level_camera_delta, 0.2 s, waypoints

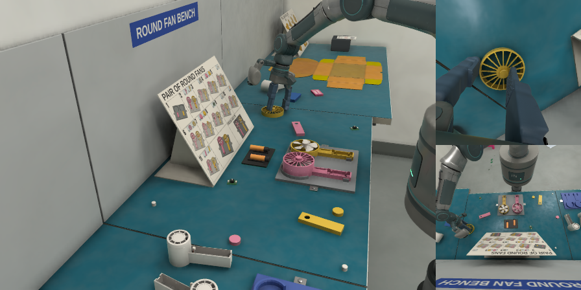R 194 566 1402, -21 98 -6, -93 -22 -28, 53. Base. Camera 594, -1 46 89, 100 3 0

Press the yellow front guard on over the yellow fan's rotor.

R500500500500500500495 B500500500
